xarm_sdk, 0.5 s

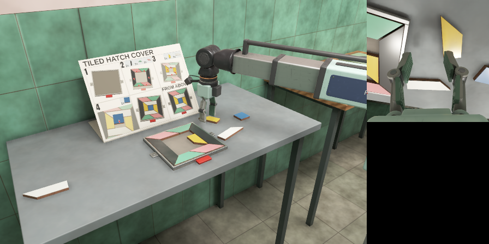R 318 -628 884, 1 0 -100, -95 -32 -1, 52. Base. Camera 930 160 1384, -47 -75 -47, -84 55 -3
arm.set_servo_cartesian([318.2, -627.6, 884.5, -179.6, 0.0, -71.3])
arm.set_gripper_position(462)
base.move(0.0, 0.0, 0.0)

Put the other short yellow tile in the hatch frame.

arm.set_servo_cartesian([280.7, -653.2, 876.1, -180.1, 0.0, -64.5])
